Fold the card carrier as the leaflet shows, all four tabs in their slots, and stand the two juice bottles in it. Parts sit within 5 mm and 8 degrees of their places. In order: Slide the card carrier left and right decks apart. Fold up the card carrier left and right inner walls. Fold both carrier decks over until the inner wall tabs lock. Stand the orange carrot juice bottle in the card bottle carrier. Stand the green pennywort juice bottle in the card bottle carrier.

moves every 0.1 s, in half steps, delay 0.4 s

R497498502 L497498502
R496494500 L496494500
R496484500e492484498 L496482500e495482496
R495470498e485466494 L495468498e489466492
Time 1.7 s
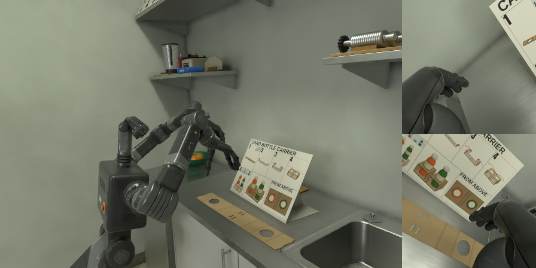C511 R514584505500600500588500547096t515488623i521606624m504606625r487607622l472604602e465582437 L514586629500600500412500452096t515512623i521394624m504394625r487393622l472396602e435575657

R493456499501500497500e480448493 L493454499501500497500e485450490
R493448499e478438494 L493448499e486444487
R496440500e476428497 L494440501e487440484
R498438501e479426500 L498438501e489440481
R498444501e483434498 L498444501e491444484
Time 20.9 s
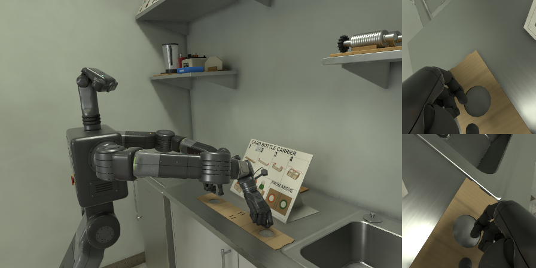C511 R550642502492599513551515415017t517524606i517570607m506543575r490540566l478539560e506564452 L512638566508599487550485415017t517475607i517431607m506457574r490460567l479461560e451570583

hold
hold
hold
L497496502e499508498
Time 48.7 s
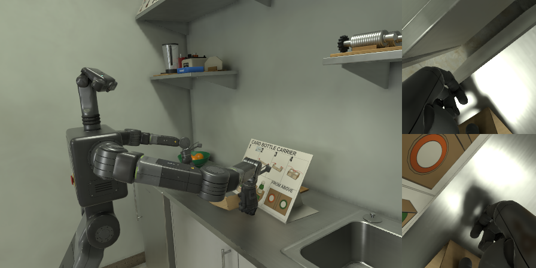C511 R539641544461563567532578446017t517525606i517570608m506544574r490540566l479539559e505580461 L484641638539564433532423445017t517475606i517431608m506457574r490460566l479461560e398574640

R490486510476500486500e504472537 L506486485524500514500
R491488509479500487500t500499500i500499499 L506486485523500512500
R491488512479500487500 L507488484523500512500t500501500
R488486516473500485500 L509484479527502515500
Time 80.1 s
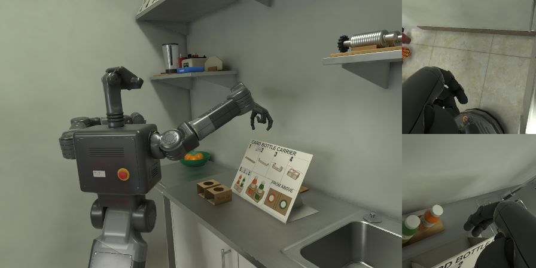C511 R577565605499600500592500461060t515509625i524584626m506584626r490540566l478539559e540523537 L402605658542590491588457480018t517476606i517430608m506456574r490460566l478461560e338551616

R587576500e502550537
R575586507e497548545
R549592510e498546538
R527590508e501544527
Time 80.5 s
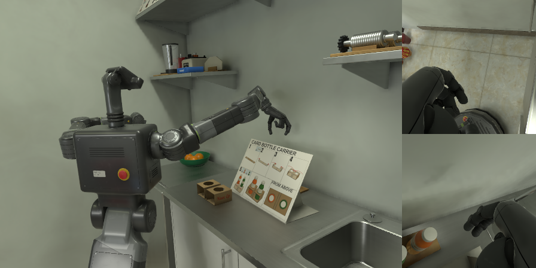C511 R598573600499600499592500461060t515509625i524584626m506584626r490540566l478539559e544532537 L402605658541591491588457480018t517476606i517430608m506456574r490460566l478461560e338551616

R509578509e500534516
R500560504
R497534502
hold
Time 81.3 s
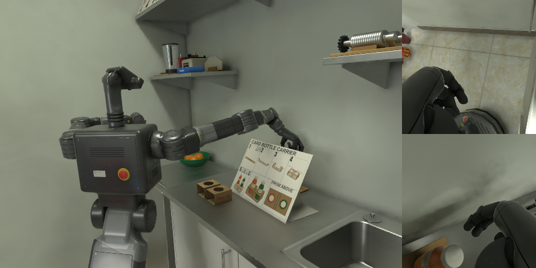C511 R613600602500600500592500461060t515509625i524585626m506584626r490540566l478539559e544546546 L402605658541591491588457480018t517476606i517430608m506456574r490460566l478461560e338551616

R496496500
R494496501
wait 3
R495514498t500503500i500497500m500496500
R493530499t500505500i500495500m500495500
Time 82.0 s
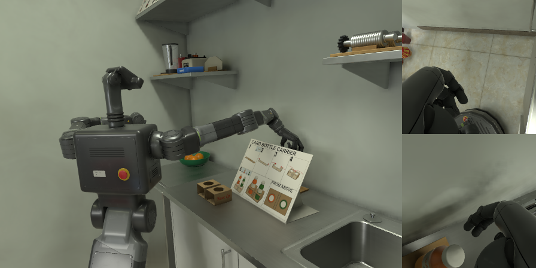C511 R612600603500600500592500461060t515509625i524584626m506584626r490540566l478539559e544546546 L402605658541591491588457480018t517476606i517430608m506456574r490460566l478461560e338551616

R495542498m500495500
R497538499t500504500i500495500m500494500
R496530497t500504500i500495500m500494500
R496520497t500504500i500495500m500494500
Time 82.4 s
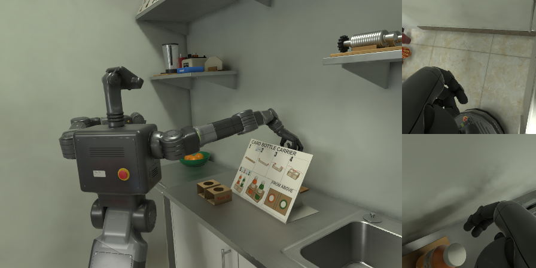C511 R612602603500600500592500461057t515510625i524583626m506582626r490540566l478539559e544547546 L402605658541591491588457480018t517476606i517430608m506456574r490460566l478461560e338551616

R496510497t500504500i500495500m500494500
R497504499t500504500i500494500m500494500
Rt500504500i500494500m500494500
Rt500505500i500494500m500500499
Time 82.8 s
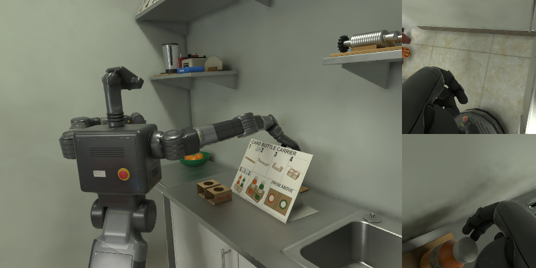C511 R612608603500600500592500461047t515515625i524578626m506576626r490540566l478539559e545550546 L402605658541591491588457480018t517476606i517430608m506456574r490460566l478461560e338551616

Rt500505500i500494500
Rt500505500i500494500
Rt500501499i500498499m500499500
Rt501508498i499496498m500496499r500500499
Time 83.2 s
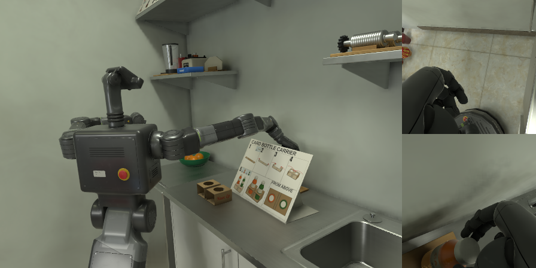C511 R612610603500600500592500461034t515520625i524570626m506568626r490540566l478539559e545551546 L402605658541591491588457480018t517476606i517430608m506456574r490460566l478461560e338551616

Rt502516496i499492497m500492498r500500497l501500497
Rt502521494i498489497m500491497
Rt502516496i499491498m500493498r500500497
Rr500500497l501500498
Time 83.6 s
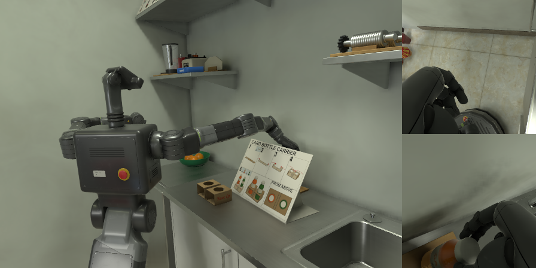C511 R612610603500600500592500461031t515522625i524567626m506570625r490540566l478539559e545551547 L402605658541591491588457480018t517476606i517430608m506456574r490460566l478461560e338551616

Rt501514497r500500497l500500498
Rr500500497l500500498
R496494497r500500497l500500498
R497480495501502502500
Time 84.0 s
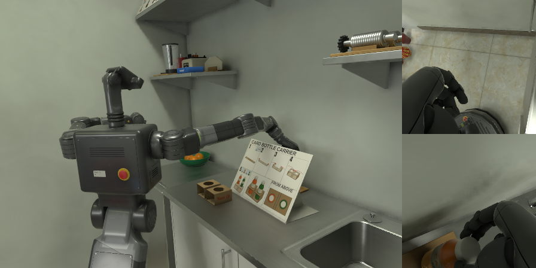C511 R612611603500600500592500461028t515525624i524567625m507569625r490540563l479540557e545551546 L402605658541591491588457480018t517476606i517430608m506456574r490460566l478461560e338551616

R497460495t502515496r500501497l500501498
R497432495
R494410497502500499500t502517496m499493498l500501498
R488390495t502519495i498490497m499492497r499501499l500501499
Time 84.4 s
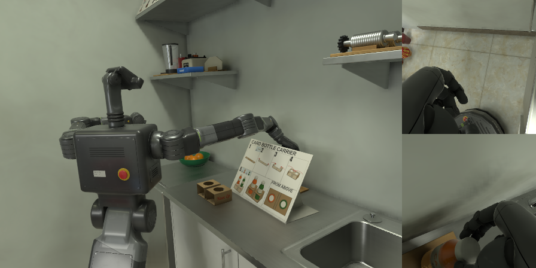C511 R612610603500600500592500461028t515524624i524566625m507568625r490540560l479540554e545551546 L402605658541591491588457480018t517476606i517430608m506456574r490460566l478461560e338551616

R482380496t502521494i498489497m499491497l500501499e490450499
R477376496t503522494i498488497m500490497e486446503
R473374497r500501499e482446505
R469374497e481448506
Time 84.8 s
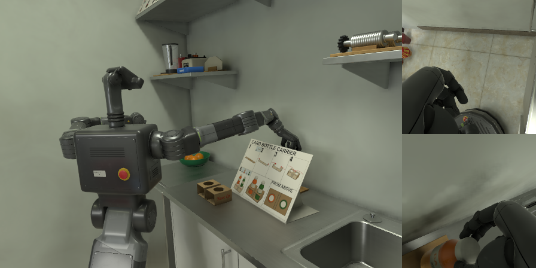C511 R611598603499600501592501460028t515525624i524566625m506568625r490541557l478541552e545547545 L402605658541591491588457480018t517476606i517430608m506456574r490460566l478461560e337551616

R466378496500498500500
R460380497
R455382497
R443386495499496498500
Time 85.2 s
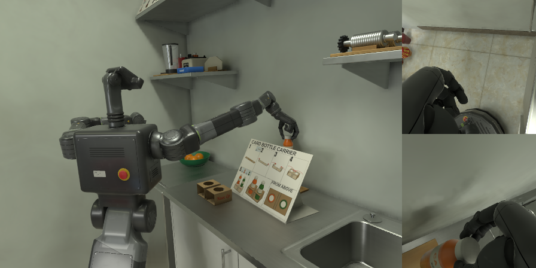C511 R608578602500600501592501460027t515525624i524566626m506568625r490542557l478542551e543537544 L402605658541591491588457480018t517476606i517430608m506456574r490460566l478461560e338551616

R430394493
R412410489500494500500e489456472
R399430487498492501500e494462464
R388456484498492501500e502474453
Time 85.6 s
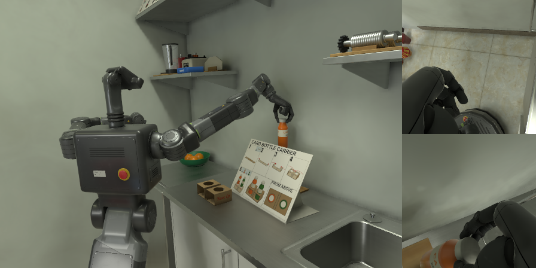C511 R601554602500600501592501461027t516525624i524566626m506568625r490542556l478542551e539528545 L402605658541591491588457480018t517476606i517430608m506456574r490460566l478461560e338551616

R380478482500492500500t501521494i498488496m500490496r500501500e500472447
R379506480501492502500e498470442
R382528476499492503500e497472445
R389550472499492503500e502486451
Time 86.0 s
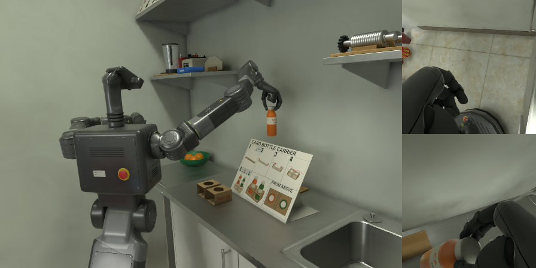C511 R587539601500600501593500464027t516525624i524566626m506568625r490542556l478542551e537520540 L402605658541591491588457480018t517476606i517430608m506456574r490460566l478461560e338551616

R397564470499494503500e507500459
R403574469499494503500e512510468
R407580469e515516478
R411582467499496503500e516520484
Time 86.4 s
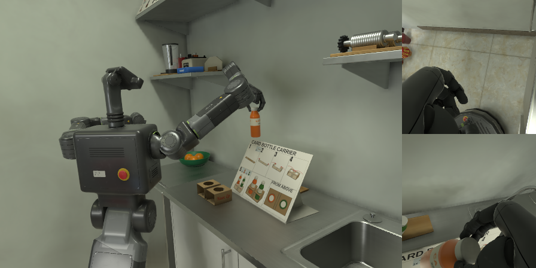C511 R565539597501600501595499470027t515525624i524566625m506568625r490543556l478542551e537515529 L402605658541591491588457480018t517476606i517430608m506456574r490460566l478461560e338551616

R414586465e515524490
R417586461499496503500e513524495
R418586459e510520501
R418586456e508514507
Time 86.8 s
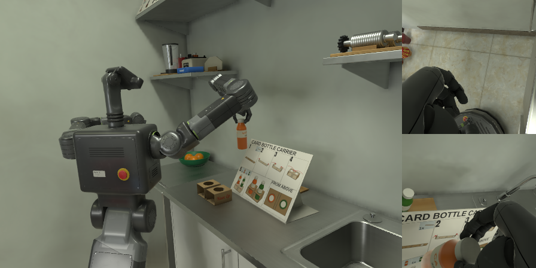C511 R545554591501600501596499474027t515525624i524566625m506568625r490543556l478542551e539516522 L402605658541590491588457480018t517476606i517430608m506456574r490460566l478461560e338551616

R420582455499498503500e503508514
R426578457e502508520
R435570461e497502524
R451564470
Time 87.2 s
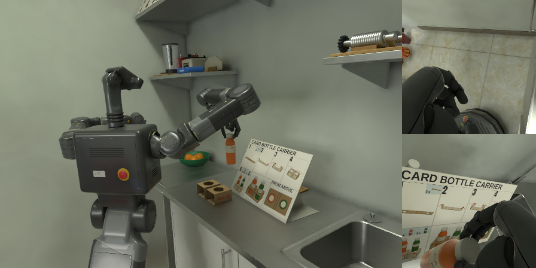C511 R532568585501600501597500476027t515525624i524566625m506568625r490543556l478542551e542520521 L402605658541591491588457480018t517476606i517430608m506456574r490460566l478461560e338551616

R468554479
R483544489
R493532495
R496518497
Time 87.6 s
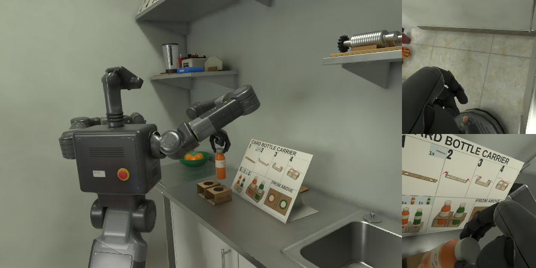C511 R517585577500600501597500476027t515525624i524566625m506568625r490543556l478542551e542521524 L402605658541591491588457480018t517476606i517430608m506456574r490460566l478461560e338551616

hold
hold
hold
R499498498
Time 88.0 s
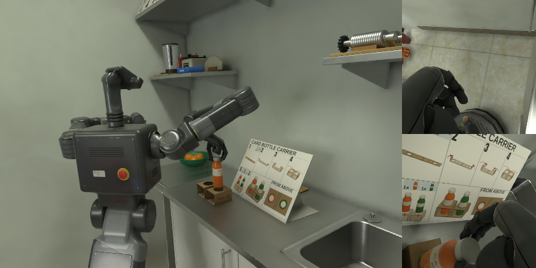C511 R514593575500600500597500476027t515525624i524566625m506568625r490543556l478542551e542523529 L402605658541591491588457480018t517476606i517430608m506456574r490460566l478461560e338551616

R502502499498500501500
R502508499
R501514497
R498520497
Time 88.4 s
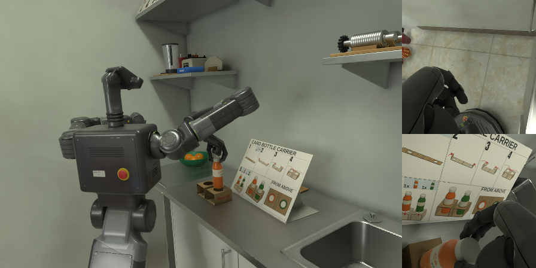C511 R514595575499600500597501476027t515525624i524566625m506568625r490543556l478542551e542523529 L402605658541590491588457480018t517476606i517430608m506456574r490460566l478461560e338551616

R498526497
R497532499
R497538499
R496542500e507530521
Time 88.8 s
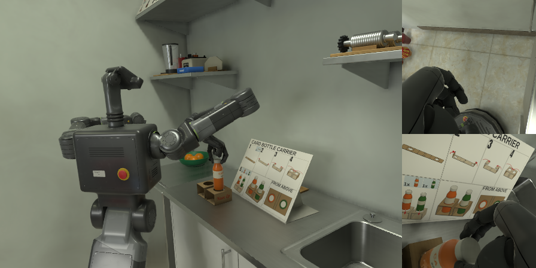C511 R515597575499600499597501476027t515525624i524566625m506568625r490543556l478542551e543524529 L402605658541590491588457480018t517476606i517430608m506456574r490460566l478461560e338551616

R496540500e507532521
R497532499e508530514
R497524499e506522510
R497516499e506522506
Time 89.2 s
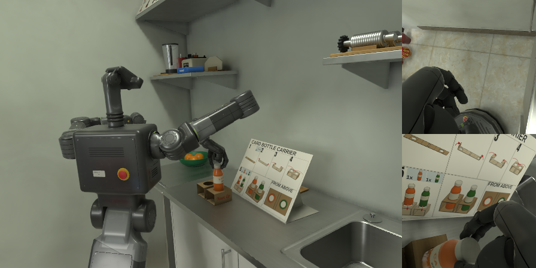C511 R515604575499600499597501476027t515525624i524566625m506568625r490543556l478542551e543526532 L402605658541591491588457480018t517476606i517430608m506456574r490460566l478461560e338551616

R497510499e506518503
R499504498
R499502498
hold
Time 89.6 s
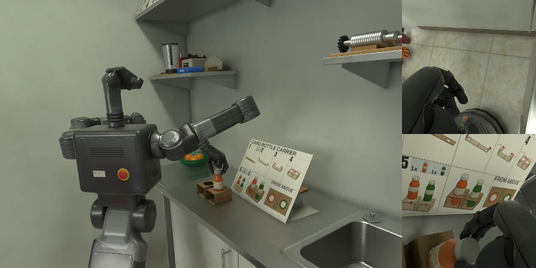C511 R515611575499600499597501476027t515525624i524566625m506568625r490543556l478542551e544532535 L402605658541591491588457480018t517476606i517430608m506456574r490460566l478461560e338551616

hold
hold
R497500499t502511498i499494499m500495498
Rt500501500i500499500m500499500
